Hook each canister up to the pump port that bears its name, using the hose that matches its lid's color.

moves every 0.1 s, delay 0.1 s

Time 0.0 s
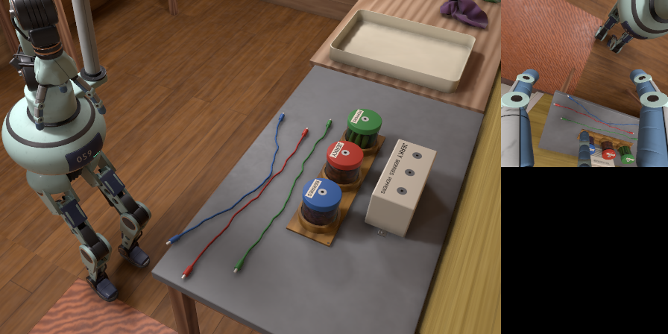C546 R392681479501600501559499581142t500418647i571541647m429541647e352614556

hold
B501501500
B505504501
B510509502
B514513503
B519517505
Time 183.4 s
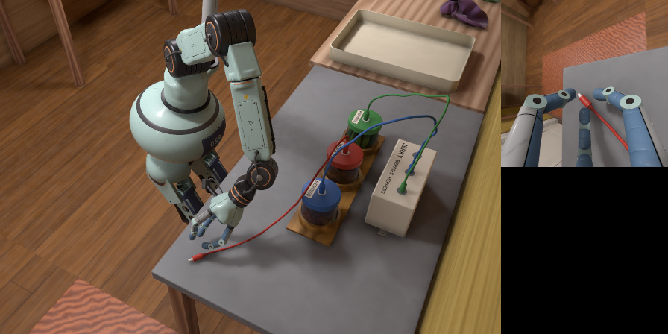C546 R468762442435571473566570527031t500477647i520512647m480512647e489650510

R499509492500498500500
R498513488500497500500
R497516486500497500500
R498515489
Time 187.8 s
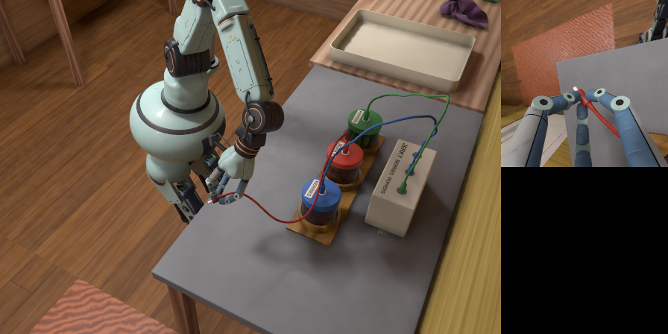C546 R485730458462592485586540531012t500485646i513503647m487503647e479627534

R526476540506506485500
R528478541505506486500
R528479541505507487500
R529481541504508487500
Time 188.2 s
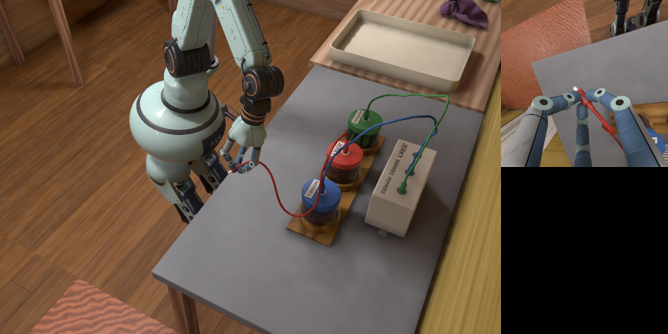C546 R497720476481598494595520525012t500485646i513503647m487503647e473620548

R529484541504509487500
R530485542503510487500
R532486542503512487500
R533488542502513487500
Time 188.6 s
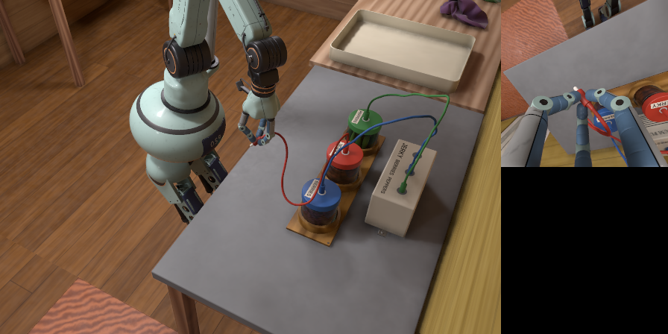C546 R509714492497600498599503513012t500485646i513503647m487503647e469616558

R533489542501513488500
R533490541501514488500
R535492541501514488500
R536494541500515489500
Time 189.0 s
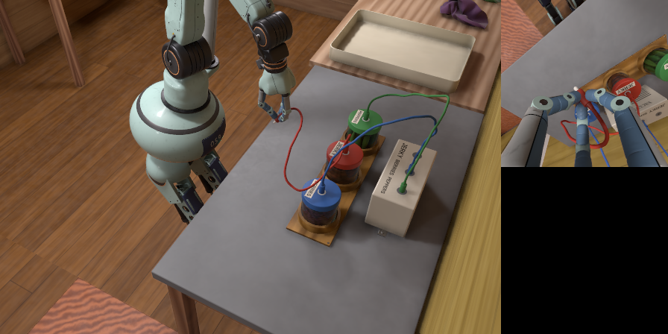C546 R524709510515599498599485493012t500485646i513503647m487503647e462614569

R537495540499515489500
R538496540498515489500
R539496538498516490500
R542497537498517491500
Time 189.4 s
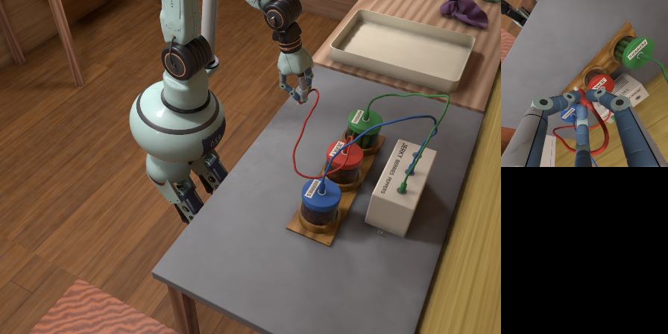C546 R540707527528596490591471472012t500485646i513503647m487503647e454613574

R544498535498517492500
R544499533497516492500
R542499529497515492500
R532500520498511494500
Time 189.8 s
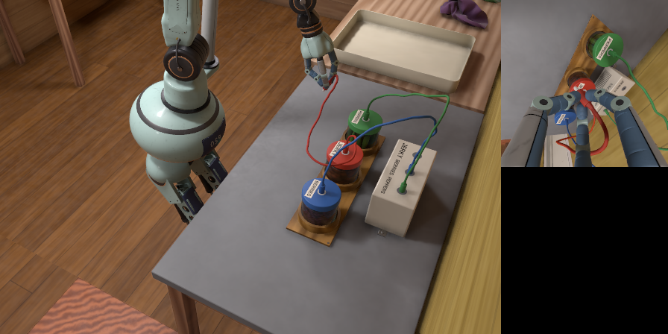C546 R561706543534591476576458450012t500485646i513503647m487503647e460614569

R521500512499507497500
R509500506499503498500
R502500502
hold
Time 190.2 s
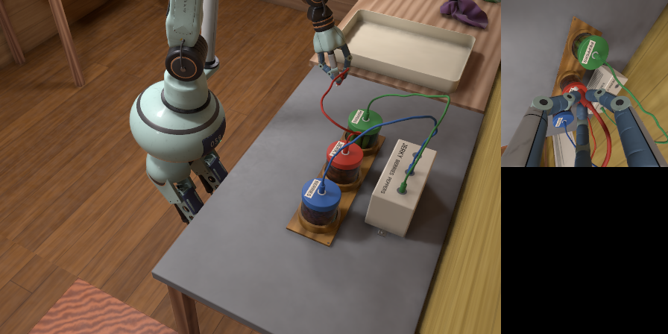C546 R566706546535589472571455446012t500485646i513503647m487503647e465614568

hold
hold
hold
hold
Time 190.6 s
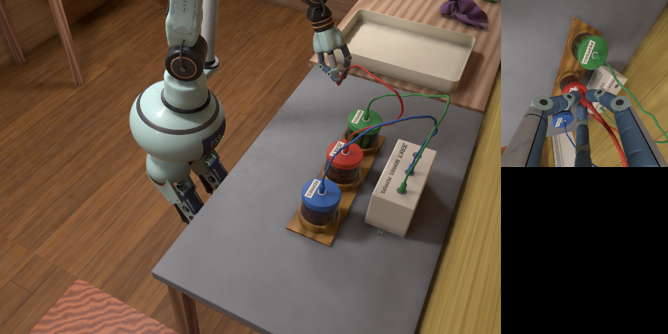C546 R566706546536589473571455446012t500485646i513503647m487503647e465614568

hold
hold
hold
hold
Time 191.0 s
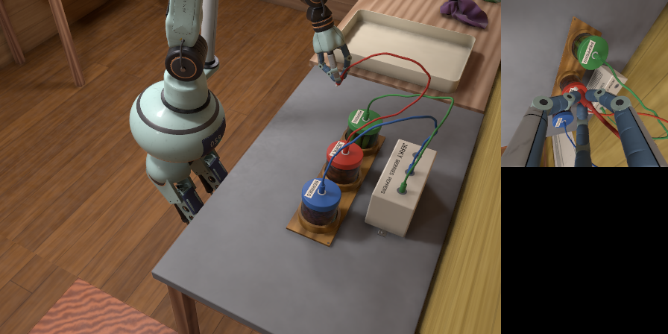C546 R566706546536589473571455446012t500485646i513503647m487503647e465614568

hold
hold
hold
hold
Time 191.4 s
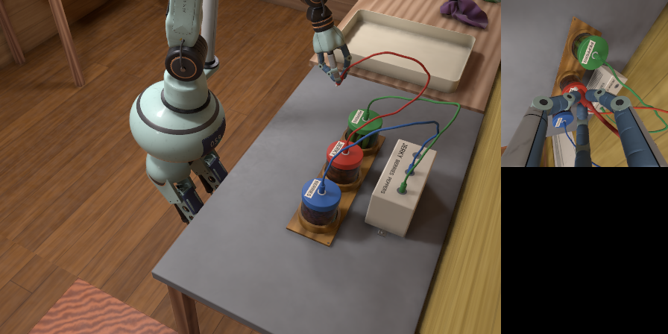C546 R566706546536589473571455446012t500485646i513503647m487503647e465614568

hold
hold
R506499502499503500500
R513499506498506499500
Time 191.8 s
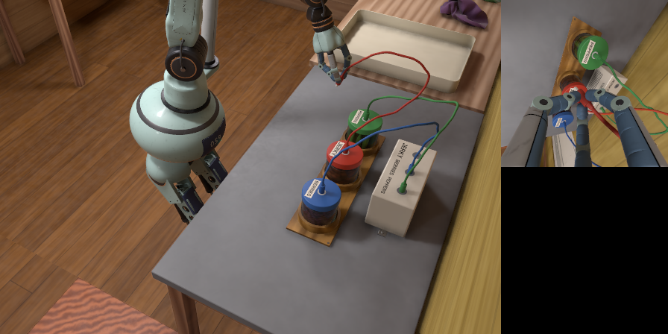C546 R566706546536589472571455446012t500485646i513503647m487503647e465614568

R524498511497510498500
R532497513495514497500
R537499513493516496500
R539501511493517495500
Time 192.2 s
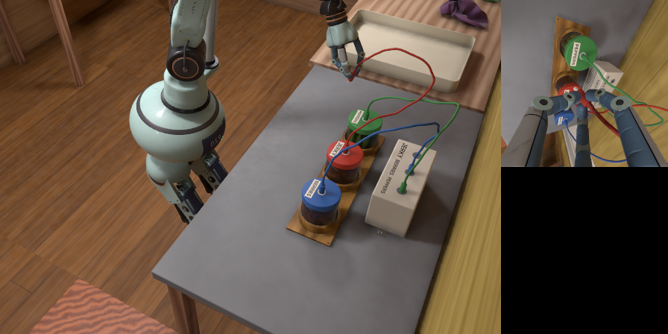C546 R577705550532586461559449437012t500485646i513503647m487503647e475616569

R539503508494517496500
R539506504494517496500
R539509499493517496500
R539511495493517496500
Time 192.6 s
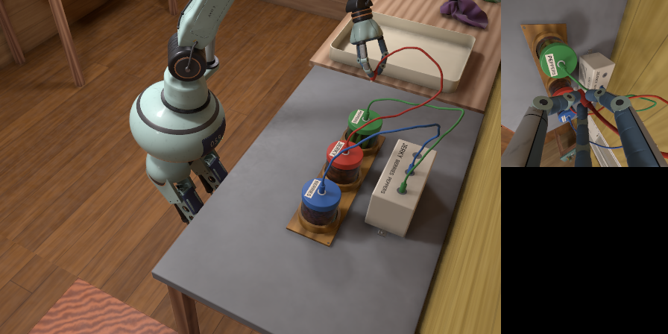C546 R596707552522579443536439429012t500485646i513503647m487503647e502628574

R538513490493517495500
R536515486493516495500
R533517481493516496500
R530518477494514497500
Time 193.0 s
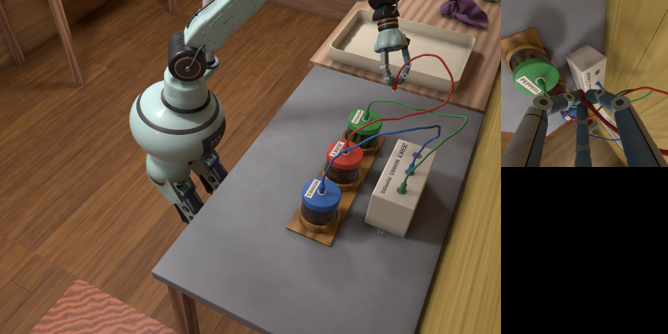C546 R610712547512573433516432429012t500485646i513503647m487503647e518640577

R526518474495510497500
R521517471497506498500
R516516470
R513515469499500499500
